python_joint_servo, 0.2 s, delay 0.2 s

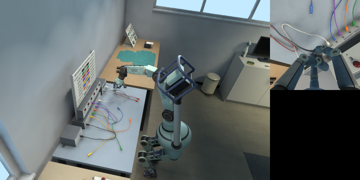R joints 24 7 91 20 56 -51, 509 -157 168, 31 8 -95, 89 32 32, 19, tips 0 27 106, 12 3 144, -12 3 144. Torso joints 104. Base. Camera 212 1174 1236, 6 -79 -61, -98 -16 10
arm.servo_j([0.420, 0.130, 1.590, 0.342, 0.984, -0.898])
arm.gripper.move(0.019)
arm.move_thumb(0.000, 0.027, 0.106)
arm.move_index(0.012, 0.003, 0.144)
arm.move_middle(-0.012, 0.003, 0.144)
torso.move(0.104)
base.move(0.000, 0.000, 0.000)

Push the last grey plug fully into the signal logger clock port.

arm.servo_j([0.315, 0.272, 1.654, 0.314, 0.638, -0.548])
arm.gripper.move(0.004)
arm.move_index(-0.002, 0.001, 0.138)
arm.move_middle(0.002, 0.001, 0.137)
